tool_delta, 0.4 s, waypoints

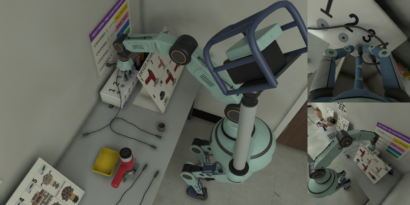R -155 1162 1032, 0 100 1, 29 0 96, 26, tips 0 -21 147, 18 10 147, -18 11 147. Base. Camera 1276, 0 81 59, 100 0 0

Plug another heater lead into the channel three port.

R500500500500500500486t500508500i496497499m508495500 B500500500
